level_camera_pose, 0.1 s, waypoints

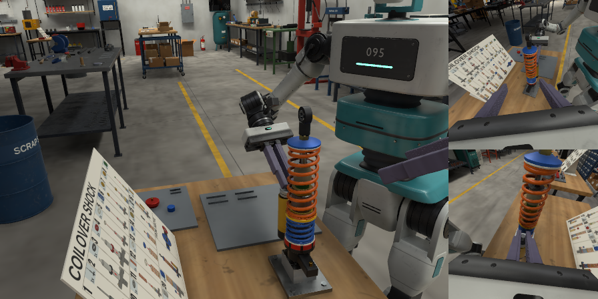R 144 417 809, 28 61 -74, -94 1 -35, 12. L 278 247 522, -55 57 61, 74 0 67, 88. Base. Camera 1357, -2 37 93, 100 4 0
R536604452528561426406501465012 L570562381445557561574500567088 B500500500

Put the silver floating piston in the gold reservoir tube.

R536605452528561426406501466006 L570562381445557561575500567088
